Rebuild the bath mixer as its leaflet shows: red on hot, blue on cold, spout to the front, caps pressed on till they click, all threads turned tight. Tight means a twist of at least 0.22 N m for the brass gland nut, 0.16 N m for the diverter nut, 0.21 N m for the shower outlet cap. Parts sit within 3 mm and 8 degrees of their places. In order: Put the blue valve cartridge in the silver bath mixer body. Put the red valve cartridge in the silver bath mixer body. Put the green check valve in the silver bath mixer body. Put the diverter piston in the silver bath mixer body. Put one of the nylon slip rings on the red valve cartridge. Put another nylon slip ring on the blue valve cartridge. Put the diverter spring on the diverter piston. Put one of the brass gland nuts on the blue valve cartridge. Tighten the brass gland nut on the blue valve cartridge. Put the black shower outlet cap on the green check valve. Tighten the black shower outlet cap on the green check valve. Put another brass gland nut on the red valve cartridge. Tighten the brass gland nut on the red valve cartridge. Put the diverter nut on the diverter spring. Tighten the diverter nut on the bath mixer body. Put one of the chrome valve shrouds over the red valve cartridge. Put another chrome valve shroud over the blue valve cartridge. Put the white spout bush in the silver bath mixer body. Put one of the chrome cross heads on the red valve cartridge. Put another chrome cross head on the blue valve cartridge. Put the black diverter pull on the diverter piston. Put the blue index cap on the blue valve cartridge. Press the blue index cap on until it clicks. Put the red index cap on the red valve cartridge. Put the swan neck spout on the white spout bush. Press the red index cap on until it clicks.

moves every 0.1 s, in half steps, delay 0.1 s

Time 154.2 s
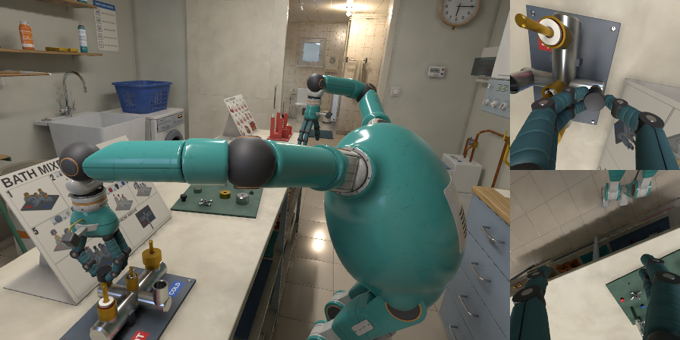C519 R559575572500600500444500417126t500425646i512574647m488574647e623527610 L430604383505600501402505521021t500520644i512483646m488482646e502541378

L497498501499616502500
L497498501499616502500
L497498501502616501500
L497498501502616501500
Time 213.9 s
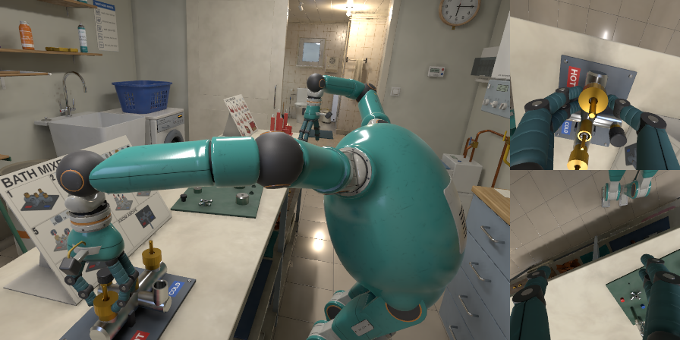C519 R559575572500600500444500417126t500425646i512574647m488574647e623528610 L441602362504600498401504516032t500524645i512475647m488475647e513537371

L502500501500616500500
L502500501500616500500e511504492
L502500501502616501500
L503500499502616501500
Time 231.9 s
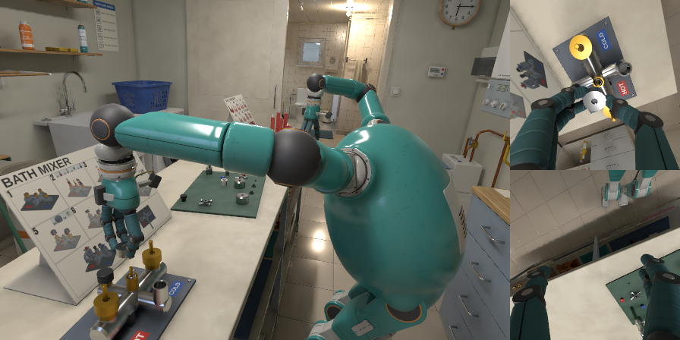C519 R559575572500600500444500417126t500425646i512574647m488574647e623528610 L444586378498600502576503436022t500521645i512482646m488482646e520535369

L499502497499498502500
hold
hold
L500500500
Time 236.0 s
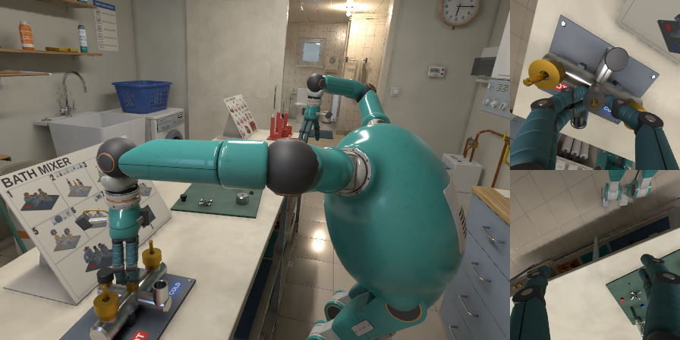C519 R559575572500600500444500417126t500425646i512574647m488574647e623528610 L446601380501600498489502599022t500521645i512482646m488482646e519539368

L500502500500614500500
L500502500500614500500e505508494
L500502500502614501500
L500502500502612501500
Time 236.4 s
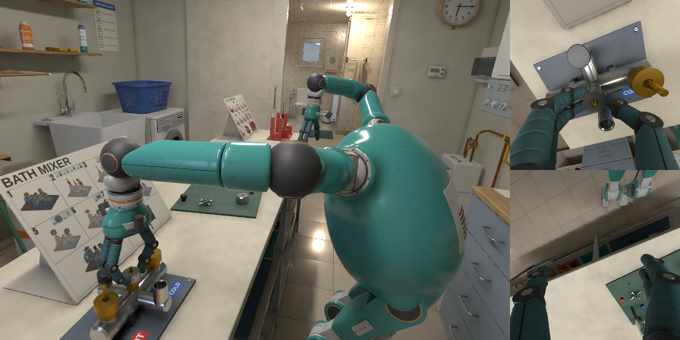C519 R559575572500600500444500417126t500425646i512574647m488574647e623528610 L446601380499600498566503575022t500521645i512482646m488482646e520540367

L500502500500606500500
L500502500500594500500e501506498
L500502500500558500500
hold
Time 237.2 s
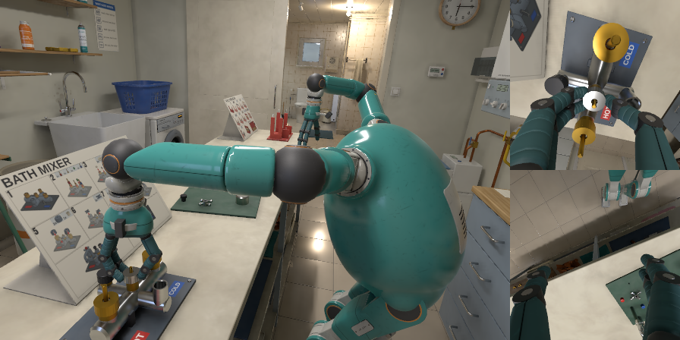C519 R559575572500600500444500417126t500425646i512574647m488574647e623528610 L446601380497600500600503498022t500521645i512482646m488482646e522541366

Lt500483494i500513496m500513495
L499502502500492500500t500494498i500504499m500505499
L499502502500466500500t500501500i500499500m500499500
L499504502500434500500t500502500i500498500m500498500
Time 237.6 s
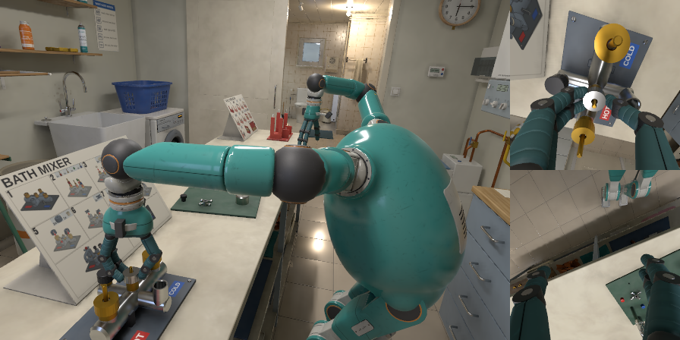C519 R559575572500600500444500417126t500425646i512574647m488574647e623528610 L446601380497600500600503503023t500522645i512482647m488481647e521541366

L499504502498408499500t500503500i500497500m500497500
L497500501498392499500t500503500i500496500m500497500e494500504
L498498499500384500500
L500500500500384500500t500501500i500497500m500497500
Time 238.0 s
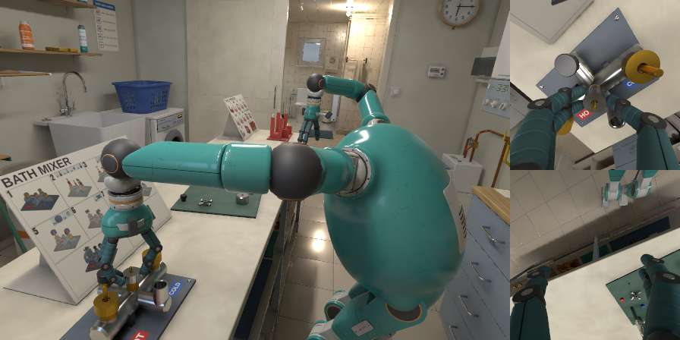C519 R559575572500600500444500417126t500425646i512574647m488574647e623528610 L446601380499600498575502566030t500525645i512478647m488478647e520540367

L500500500500384500500i500498500
L498500499500384500500e492502503
L498500499500384500500i500499500
L498500499500386500500t500501500
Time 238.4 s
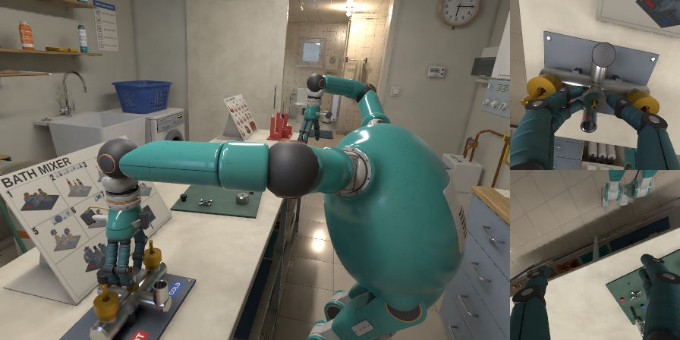C519 R559575572500600500444500417126t500425646i512574647m488574647e623528610 L446601380501600498498502600033t500526645i512475647m488475647e519539367

L500500500498386499500
L500500500498384499500e495500502
L498500499500384500500
L499498497500384500500
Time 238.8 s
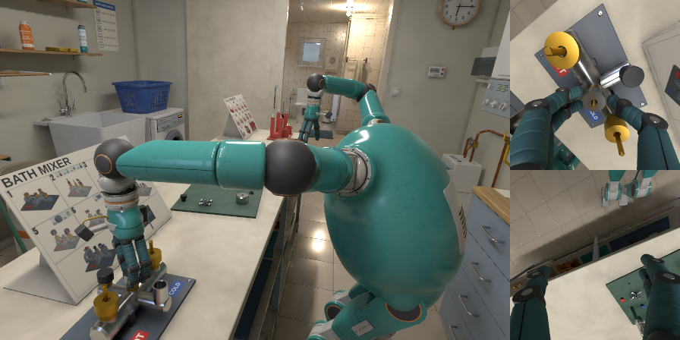C519 R559575572500600500444500417126t500425646i512574647m488574647e623528610 L445601380503600499424502564034t500527645i512475647m488475647e518539368

L501500498500384500500
L500500500500384500500e503500499
L501500498500384500500
L501500498500384500500
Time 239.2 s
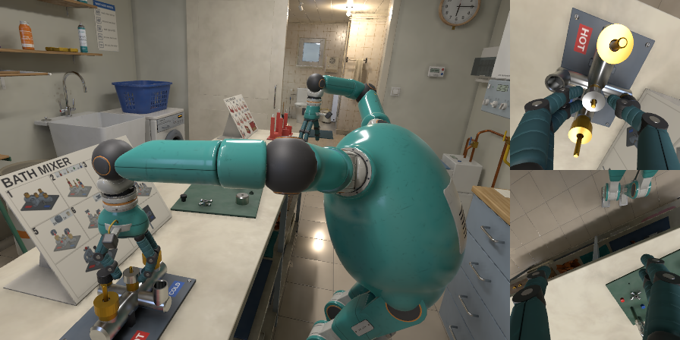C519 R559575572500600500444500417126t500425646i512574647m488574647e623528610 L445601380502600502401503484034t500527645i512475647m488475647e518538368

L501500498499384497500e505500498
L500500500499386497500
L500500500500386500500
L503500499500384500500
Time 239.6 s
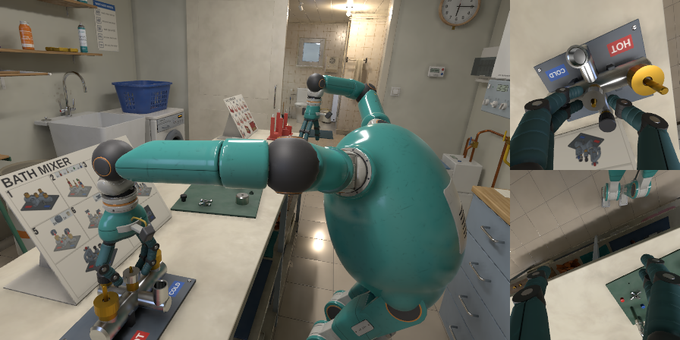C519 R559575572500600500444500417126t500425646i512574647m488574647e623528610 L445601379501600503447503415034t500527645i512475647m488475647e519538368

L502498501500384500500e508498497
L502500501500384500500
L502500501500384500500
L502500501498386499500e503496499
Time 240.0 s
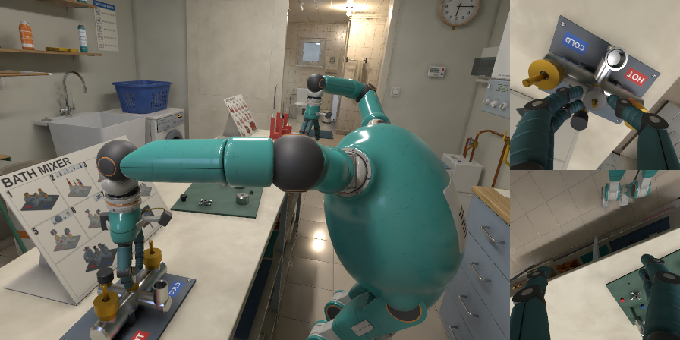C519 R559575572500600500444500417126t500425646i512574647m488574647e623528610 L446601379498600503530503405034t500527645i512475647m488475647e521537367

L499500502500392500500
L499500502500404500500
L500500500501442498500
L500500500500480500500
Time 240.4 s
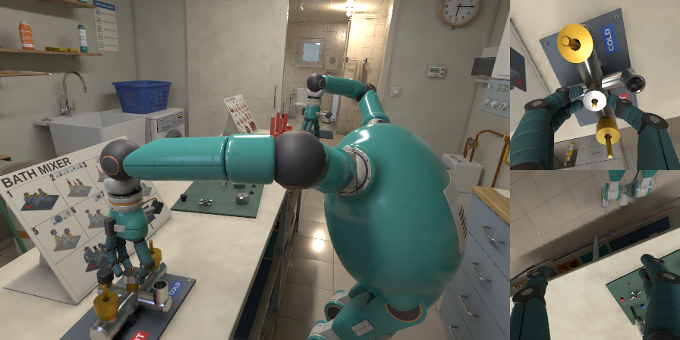C519 R559575572500600500444500417126t500425646i512574647m488574647e623528610 L446601380497600501587503450034t500527645i512475647m488475647e522535368

L500500500500496500500
hold
hold
L500500500500502500500t500496500i500505500m500505500
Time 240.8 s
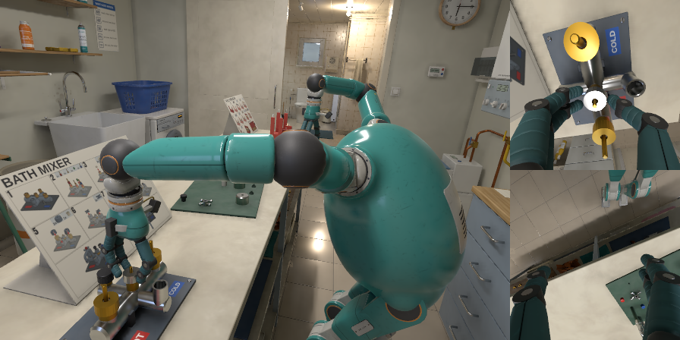C519 R559575572500600500444500417126t500425646i512574647m488574647e623528610 L446601380498600501588503454034t500527645i512475647m488475647e521535368

Lm500506500
L500500500500502500500t500496500i500505500m500506500
L500500500500502500500t500496501i500505500m500506500
L500500500500502500500t500501500i500505500m500506500
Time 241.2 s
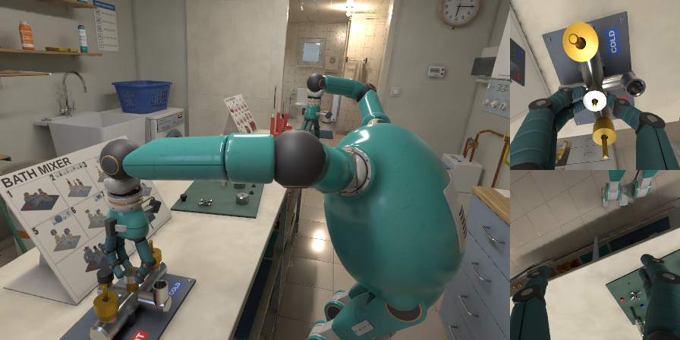C519 R559575572500600500444500417126t500425646i512574647m488574647e623528610 L446601380498600501588503452026t500523645i512480647m488480647e521535368

L500500500500508500500t500499499i500501499m500502499
L500500500500532500500t500490496i500506497m500507497
L501502498500562500500t500481493i500512495m500513495e499508497
L501500498500590500500t500480492i500514495m500515494
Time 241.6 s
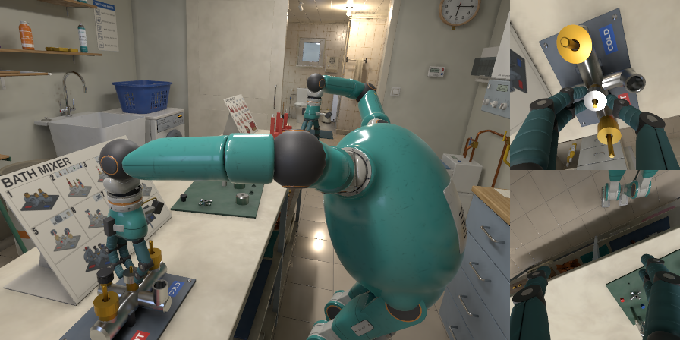C519 R559575572500600500444500417126t500425646i512574647m488574647e623528610 L446601380498600502579503438023t500522645i512481646m488482647e521535368

L500500500500606500500t500481493i500515495
L498500499500614500500m500516494
L498500499502616501500t500479491i500516494m500517493e494508499
L498500499502616501500i500517494
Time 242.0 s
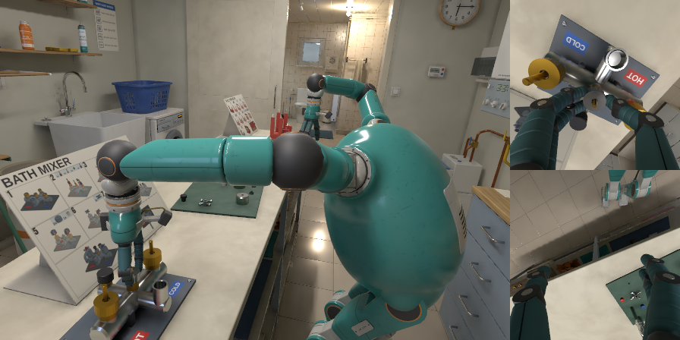C519 R559575572500600500444500417126t500425646i512574647m488574647e623528610 L446601380499600503512503401022t500521645i512482646m488482647e521536368

L498500499500616500500
L498500499500616500500
L498500499500616500500e495508502
L500500500499616502500
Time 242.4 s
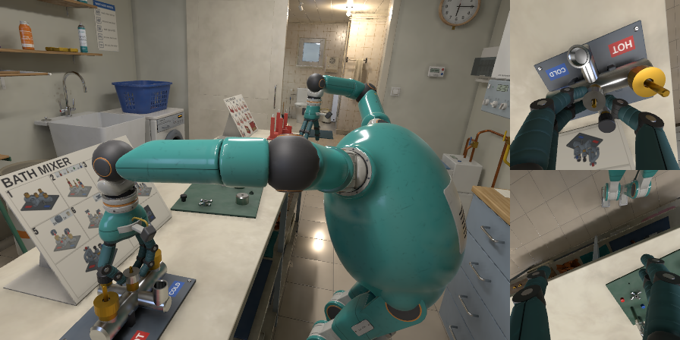C519 R559575572500600500444500417126t500425646i512574647m488574647e623528610 L446601380502600503432504426022t500521644i512482646m488482647e519537368

L498500499501616503500
L498500499500616500500
L498500499500616500500e496506500
L498500499500616500500
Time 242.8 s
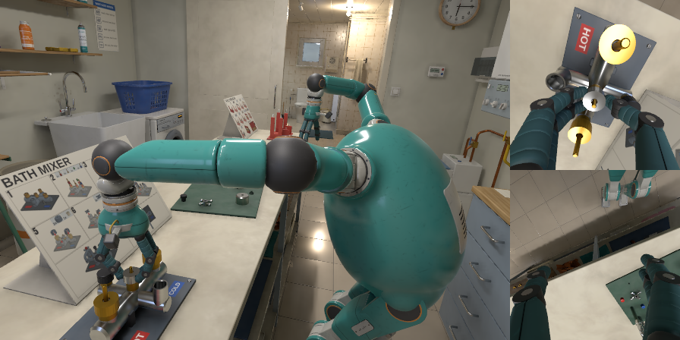C519 R559575572500600500444500417126t500425646i512574647m488574647e623528610 L446601380503600501400503503022t500521644i512482646m488482647e518538368

L500500500502616501500
L500500500502616501500
L500500500501616503500e504506495
L500500500501616503500
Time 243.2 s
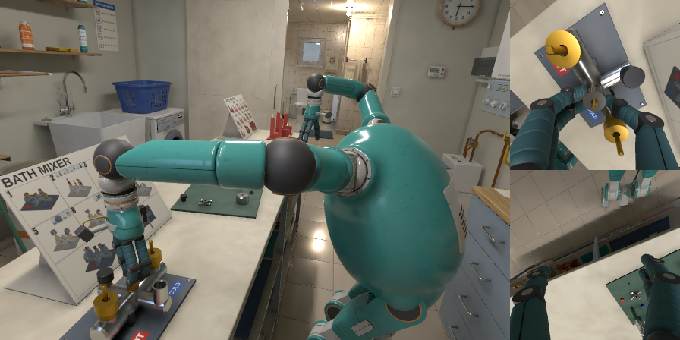C519 R559575572500600500444500417126t500425646i512574647m488574647e623528610 L446601380503600499437502578022t500521645i512482646m488482647e518538368

L500500500500616500500
L500500500500616500500
L499500502502616501500e504506495
L500500500502616501500
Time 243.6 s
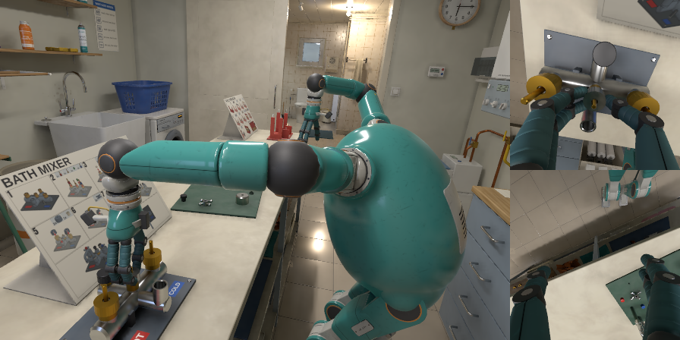C519 R559575572500600500444500417126t500425646i512574647m488574647e623528610 L446601380500600498518502598022t500521645i512482646m488482646e519539367

L500500500500618500500
L500500500500616500500
L500500500502614501500e504506495
L500500500502610501500
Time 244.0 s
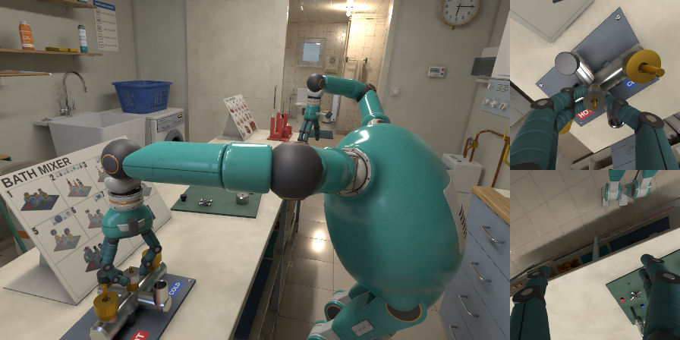C519 R559575572500600500444500417126t500425646i512574647m488574647e623528610 L446601380498600498586502551022t500521645i512482646m488482646e521540367

L500500500500596500500
L500500500500558500500
L499500502500522500500
hold
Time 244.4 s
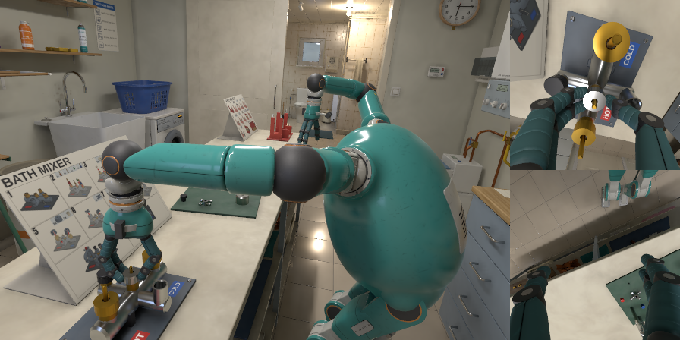C519 R559575572500600500444500417126t500425646i512574647m488574647e623528610 L446601380497600500600503497022t500521645i512482646m488483646e522540366

hold
Lt500484494i500513495m500513495
L499500502501492498500t500495499i500504499m500505499
L499500502501466498500t500501500i500499500m500499500
L499500502500436500500t500502500i500498500m500498500e496504500
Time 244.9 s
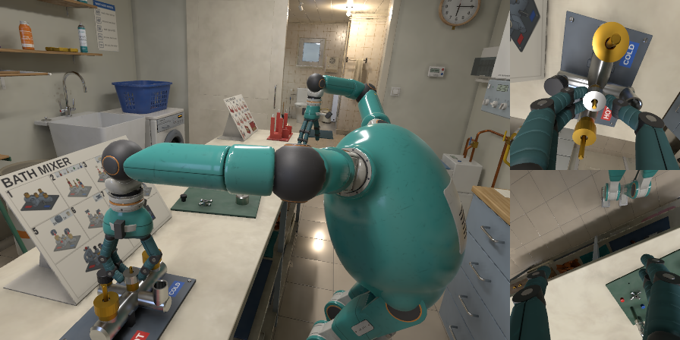C519 R559575572500600500444500417126t500425646i512574647m488574647e623528610 L446601380497600500600503498022t500522645i512482646m488482647e521540366

L499500502498408499500t500503500i500497500m500497500
L500500500498392499500i500496500m500497500
L500502500500386500500t500502499
L500500500500384500500t500500499i500497500m500497500e495502502
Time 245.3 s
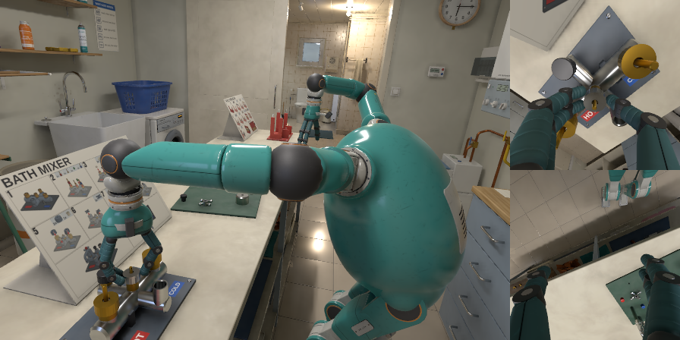C519 R559575572500600500444500417126t500425646i512574647m488574647e623528610 L446601380499600498582502557029t500525645i512479646m488478647e520540367

L498500499498384499500t500499500i500497500m500497500
L498500499498384499500t500500501i500498500
L498500499500384500500t500501501
L498500499500384500500
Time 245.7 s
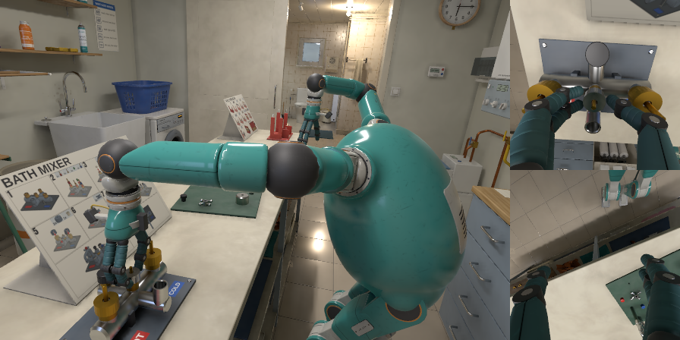C519 R559575572500600500444500417126t500425646i512574647m488574647e623528610 L446601380501600498511502599033t500525645i512475646m488475647e519539367

L500500500500384500500e495502502
L501500498498384499500
L499500497498384499500
L498500499500384500500
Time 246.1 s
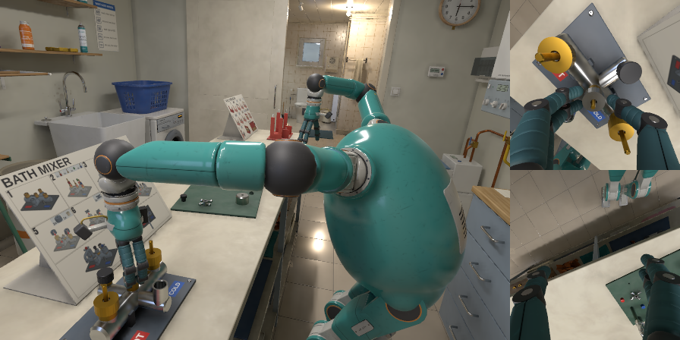C519 R559575572500600500444500417126t500425646i512574647m488574647e623528610 L445601380503600499432502573034t500526645i512475646m488475647e518539368

L500500500500384500500e501502498
L501500498498384499500
L501500498500384500500
L501500498500384500500
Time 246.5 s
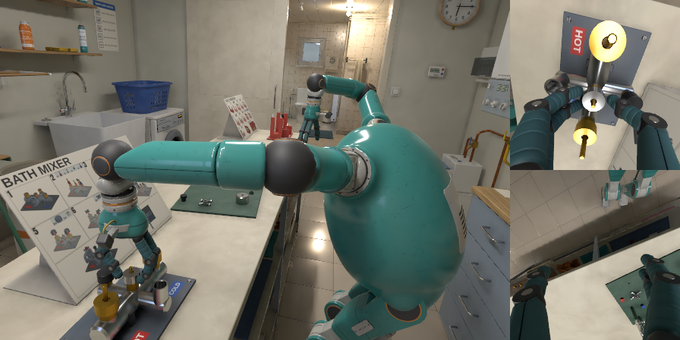C519 R559575572500600500444500417126t500425646i512574647m488574647e623528610 L445601380503600501400503496034t500526645i512475646m488475647e518539368

L501498498500384500500e505498498
L500500500498384499500
L502500501498384499500
L502500501500384500500e508498497
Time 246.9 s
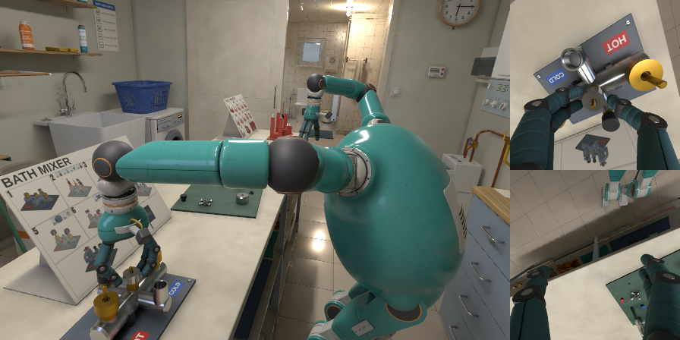C519 R559575572500600500444500417126t500425646i512574647m488574647e623528610 L445601379501600503438503421034t500526645i512475646m488475647e519538368

L502500501500384500500
L502500501500384500500
L503500499500384500500e505496498
L500500500500386500500
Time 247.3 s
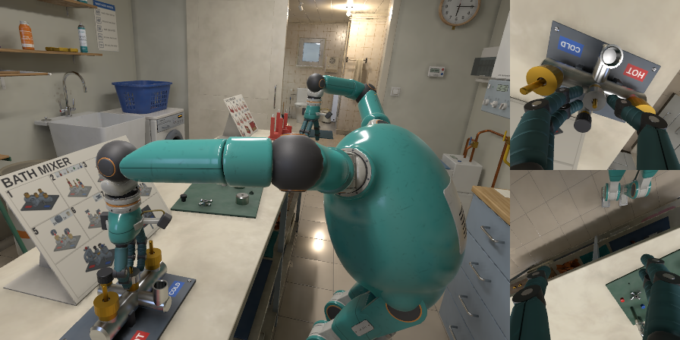C519 R559575572500600500444500417126t500425646i512574647m488574647e623528610 L446601380499600503519503402034t500526645i512475646m488475647e521536368

L499500502500390500500
L502500501500404500500
L502498501500442500500
L500500500500478500500
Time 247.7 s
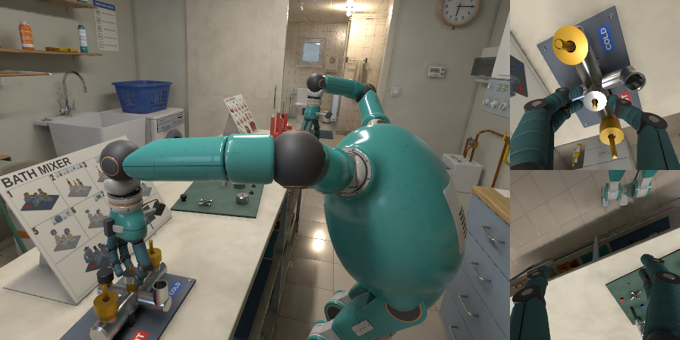C519 R559575572500600500444500417126t500425646i512574647m488574647e623528610 L446601380497600501583503445034t500526645i512475646m488475647e522535368

hold
hold
L500500500500502500500t500496500i500504500m500505499
Lt500495500i500505500m500506500
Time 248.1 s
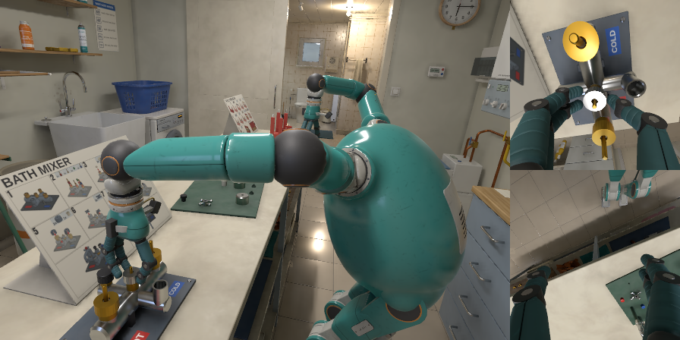C519 R559575572500600500444500417126t500425646i512574647m488574647e623528610 L446601380497600501589503454034t500526645i512475646m488475647e521535368

L500500500500502500500t500495500
Lt500501500i500505500m500505500
L499500502500502500500t500501500i500505500m500506500
L500500500500508500500t500495499i500502500m500503499e500508496
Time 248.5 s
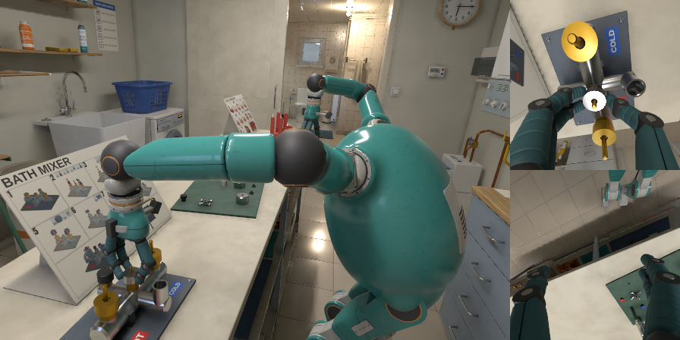C519 R559575572500600500444500417126t500425646i512574647m488574647e623528610 L446601380497600501588503452026t500523646i512479647m488480647e522535368

L500500500500534500500t500485495i500507497m500508496
L501500498500562500500t500481493i500510496m500511495
L500500500500588500500
L498500499500606500500i500512496m500513496
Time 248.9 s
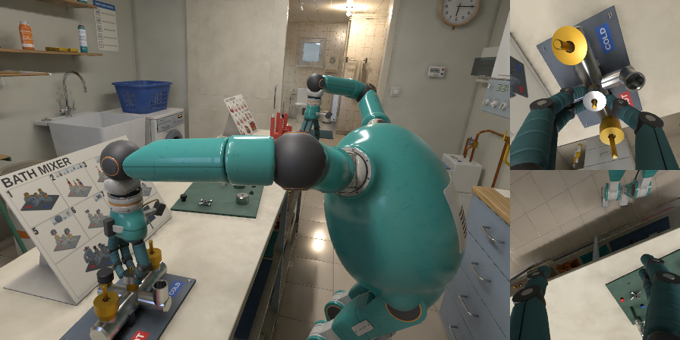C519 R559575572500600500444500417126t500425646i512574647m488574647e623528610 L446601380498600502574503433023t500521645i512481646m488482646e521536367

L498500499500616500500t500483494e494510499
L498500499500616500500t500482493i500513495m500514495
L498500499502616501500t500480492i500515494m500516494
L500500500500616500500t500478491i500517494m500517494
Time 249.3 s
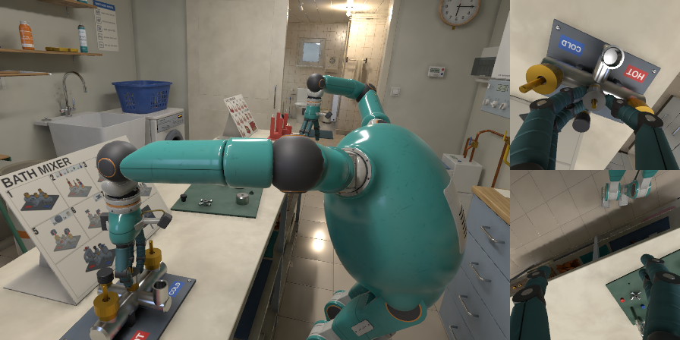C519 R559575572500600500444500417126t500425646i512574647m488574647e623528610 L446601379499600503501503400022t500521645i512481646m488482646e521537367

L499500502500616500500e493508501
L497500501500616500500
L499500502500616500500
L500500500500618500500
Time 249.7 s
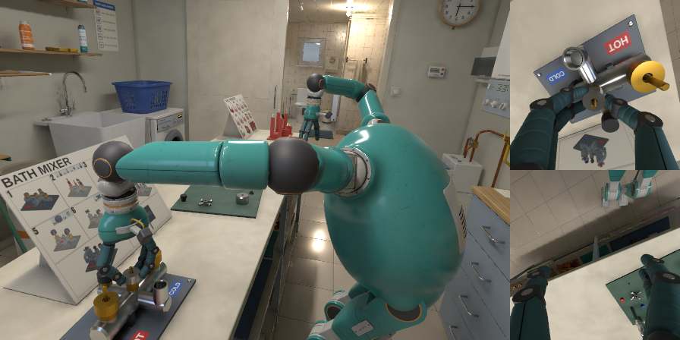C519 R559575572500600500444500417126t500425646i512574647m488574647e623528610 L446601380502600503425503434022t500520645i512481646m488482647e519538368

L500500500500616500500
L500500500500616500500e498508499
L500500500502616501500
L500500500502616501500
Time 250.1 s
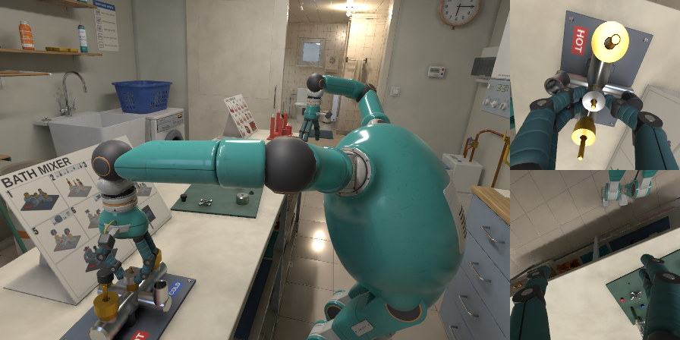C519 R559575572500600500444500417126t500425646i512574647m488574647e623528610 L445602380503600501401503514022t500520645i512481646m488482647e518539368

L500500500500616500500
L500500500500616500500
L500500500502616501500e507506495
L500500500502616501500
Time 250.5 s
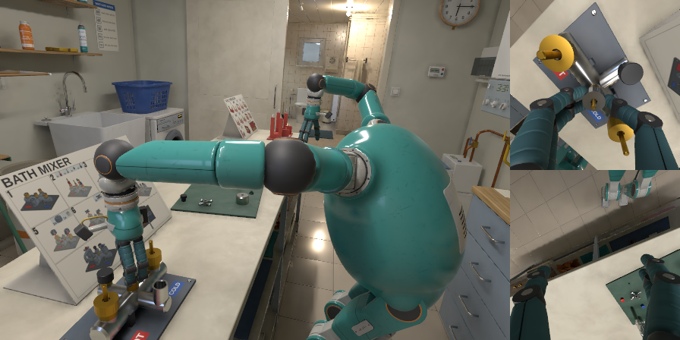C519 R559575572500600500444500417126t500425646i512574647m488574647e623528610 L446602380503600499446503584022t500520645i512481646m488482647e518539368

L500500500502616501500
L500500500502616501500
L500500500502616501500e507506495
L500500500502616501500
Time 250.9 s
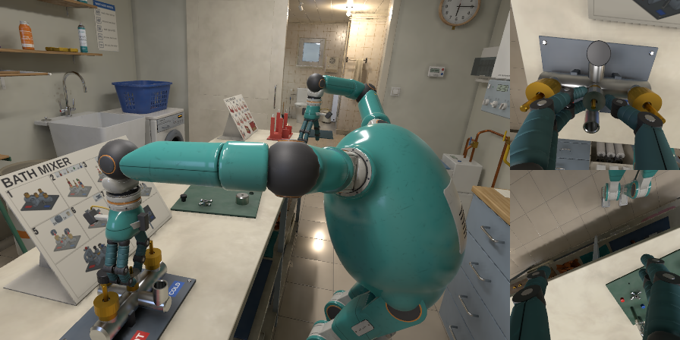C519 R559575572500600500444500417126t500425646i512574647m488574647e623528610 L446602380500600498529502596022t500520645i512481646m488482647e519539367

L500500500502616501500
L500500500499616502500
L498500499500610500500e504508495
L498500499500596500500
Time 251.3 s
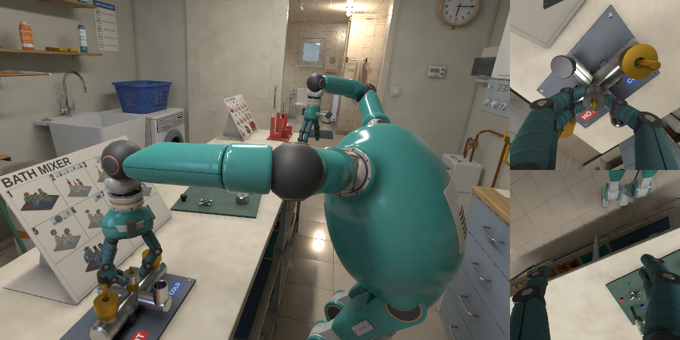C519 R559575572500600500444500417126t500425646i512574647m488574647e623528610 L446602380498600499591502541022t500520645i512481646m488482647e521540366

L498500499502558501500
L499500502500522500500
hold
hold
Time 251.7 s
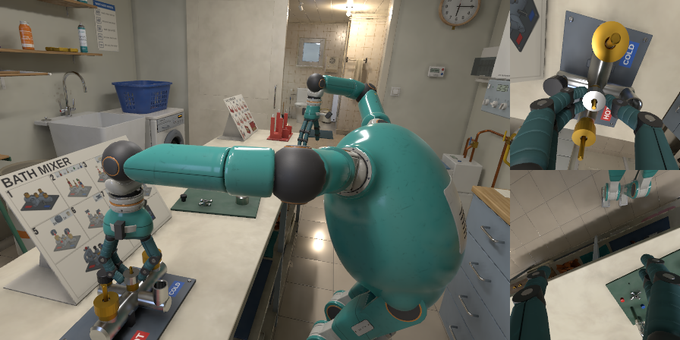C519 R559575572500600500444500417126t500425646i512574647m488574647e623528610 L446602380497600500600503496022t500521645i512481646m488482647e521541366

Lt500489496i500508497m500509497
L499500502500492500500t500499500i500501500m500501500
L499500502500466500500t500501500i500499500m500499500
L499500502500436500500t500502500i500497500m500497500
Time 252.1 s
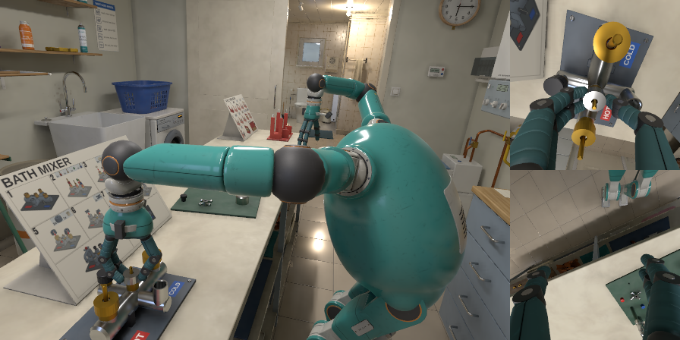C519 R559575572500600500444500417126t500425646i512574647m488574647e623528610 L446601380497600499600503501024t500522646i512481646m488481647e521541366

L500502500500408500500t500503500i500496500m500496500
L500502500500392500500t500503500i500496500e495502502
L500500500500386500500i500497500m500498500
L498498499500384500500i500498500m500497500
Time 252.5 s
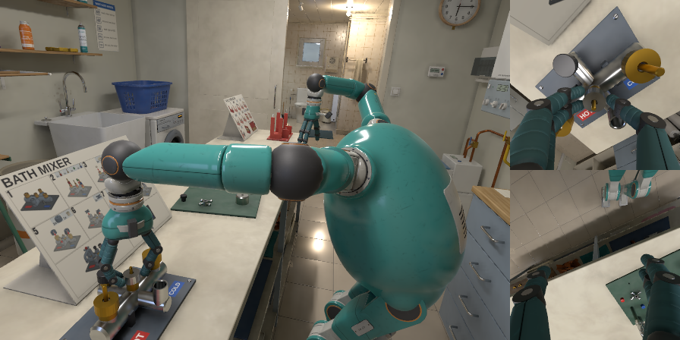C519 R559575572500600500444500417126t500425646i512574647m488574647e623528610 L446602380498600498576502565032t500526646i512477647m488477647e521540366

L498500499500384500500i500498500
L497500501500384500500e491500505
L500500500500384500500
L500500500498384499500
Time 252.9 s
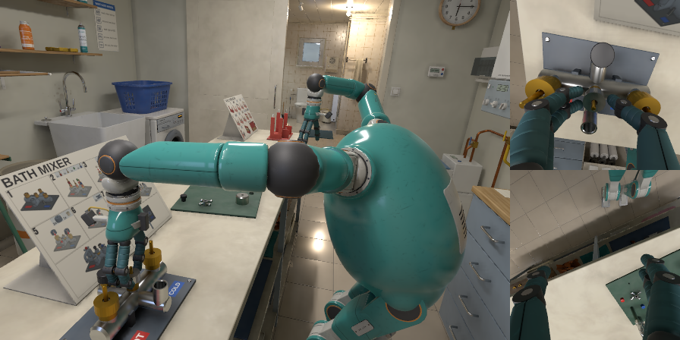C519 R559575572500600500444500417126t500425646i512574647m488574647e623528610 L445602380501600498500502600034t500526646i512475647m488475647e519539367

L499500497499384497500
L498500499500384500500e495502502
L498500499500384500500
L501500498500384500500
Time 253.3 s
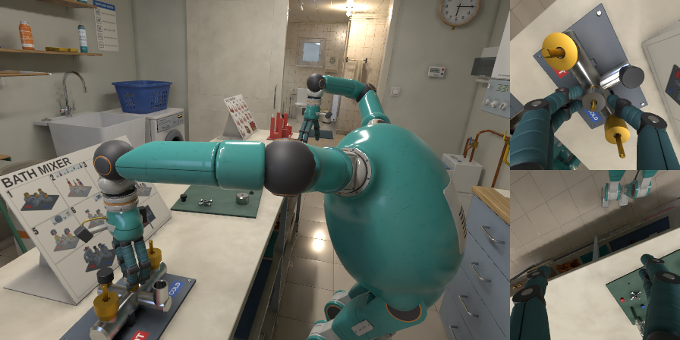C519 R559575572500600500444500417126t500425646i512574647m488574647e623528610 L445602380502600500424502565035t500526646i512475647m488475647e518539368

L501500498498384499500
L501498498498384499500e501502498
L500500500500384500500
L501500498500384500500
